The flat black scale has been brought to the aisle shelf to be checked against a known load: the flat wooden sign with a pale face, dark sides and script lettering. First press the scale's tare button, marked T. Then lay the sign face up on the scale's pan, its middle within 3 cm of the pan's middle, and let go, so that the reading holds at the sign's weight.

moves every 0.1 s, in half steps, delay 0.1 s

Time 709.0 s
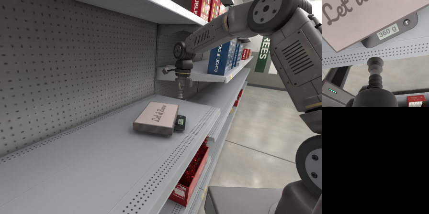C520 R525554433500600500541500591040e566479360

done
